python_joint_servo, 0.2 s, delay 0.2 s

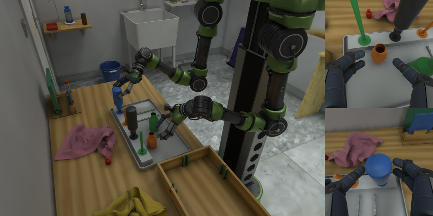R joints 21 -3 128 55 -90 67, 557 -265 159, 79 0 -62, 1 -100 0, 56, tips 0 -37 145, 12 36 147, -12 36 147. L joints -18 -16 132 40 -73 80, 463 36 97, 69 -17 -71, -24 -97 0, 56, tips 0 37 145, 12 -36 146, -12 -36 146. Torso joints 569. Base. Camera 790 755 786, -35 -74 -58, -90 43 0
right.servo_j([0.366, -0.049, 2.225, 0.956, -1.572, 1.166])
right.gripper.move(0.056)
right.move_thumb(0.000, -0.037, 0.145)
right.move_index(0.012, 0.036, 0.147)
right.move_middle(-0.012, 0.036, 0.147)
left.servo_j([-0.307, -0.280, 2.300, 0.690, -1.276, 1.391])
left.gripper.move(0.056)
left.move_thumb(0.000, 0.037, 0.145)
left.move_index(0.012, -0.036, 0.146)
left.move_middle(-0.012, -0.036, 0.146)
torso.move(0.569)
base.move(0.000, 0.000, 0.000)

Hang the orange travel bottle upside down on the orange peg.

right.servo_j([0.387, -0.053, 2.308, 0.970, -1.631, 1.221])
left.servo_j([-0.302, -0.252, 2.193, 0.715, -1.224, 1.328])
left.gripper.move(0.057)
